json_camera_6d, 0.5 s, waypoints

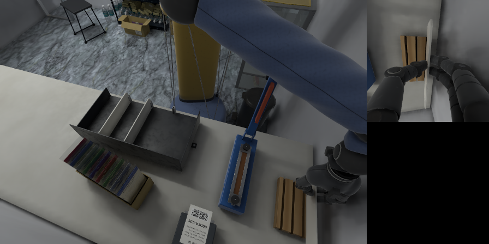R 415 223 587, 22 58 78, 92 16 -37, 0, tips 0 -10 176, 15 10 177, -15 10 177. Base. Camera 756, -5 -54 -84
{"arm": {"position": [0.415, 0.223, 0.587], "rotation": [0.339, -0.798, 0.499, 0.915, 0.156, -0.371], "gripper": 0.000, "thumb": [0.000, -0.010, 0.176], "index": [0.015, 0.010, 0.177], "middle": [-0.015, 0.010, 0.177]}, "base": [0.000, 0.000, 0.000]}

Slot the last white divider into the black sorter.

{"arm": {"position": [0.257, 0.143, 0.546], "rotation": [0.308, -0.769, 0.561, 0.942, 0.163, -0.294], "gripper": 0.000, "thumb": [0.000, 0.008, 0.166], "index": [0.015, -0.004, 0.171], "middle": [-0.015, -0.005, 0.171]}, "base": [0.000, 0.000, 0.000]}
